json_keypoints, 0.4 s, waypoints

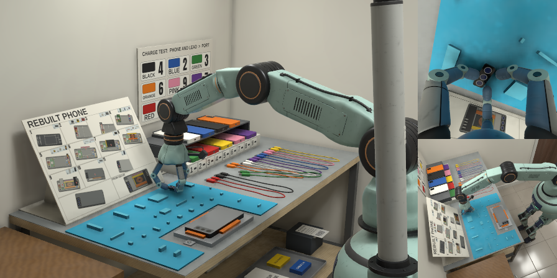R 658 -121 7, 0 0 -100, 1 100 0, 33, tips 0 -24 133, 21 12 132, -21 12 133. Base. Camera -320 1192 614, 53 -81 -26, -84 -55 1
{"arm": {"points": [658.2, -120.9, 127.3, 657.8, -147.4, 7.3, 658.4, -94.6, 7.3], "thumb": [0.0, -24.0, 132.7], "index": [21.3, 12.3, 132.5], "middle": [-21.5, 12.0, 132.9]}, "base": [0.0, 0.0, 0.000]}

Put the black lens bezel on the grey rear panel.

{"arm": {"points": [658.0, -122.3, 127.3, 657.5, -145.9, 7.6, 657.6, -101.6, 7.1], "thumb": [0.0, -20.8, 132.0], "index": [18.0, 10.7, 132.5], "middle": [-16.6, 8.8, 131.4]}, "base": [-0.3, 0.2, 0.000]}
